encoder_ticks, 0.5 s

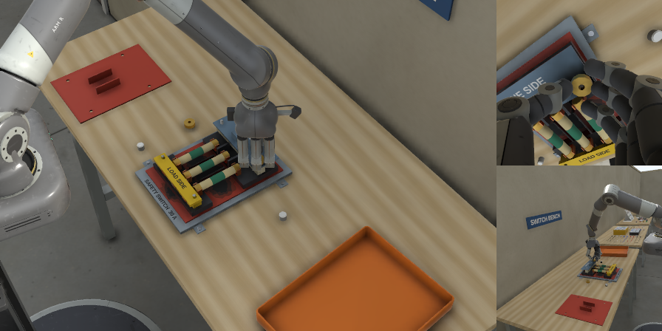R joints -37 58 -48 102 43 56 62, 609 12 953, 0 0 -100, -45 -89 0, 23, tips 0 -20 175, 30 14 175, 0 26 178, -30 14 176. Torso joints 909. Base. Camera 135 -1093 2293, 25 61 -75, 91 -42 -4
1629,2708,1504,3208,2534,2686,2753,23,0,-20,175,30,14,175,0,26,178,-30,14,176,909,0,0,2048

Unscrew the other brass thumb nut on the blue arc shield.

1761,2618,1694,3214,2363,2560,2151,8,0,-10,171,30,13,176,0,13,175,-30,13,175,909,0,0,2048
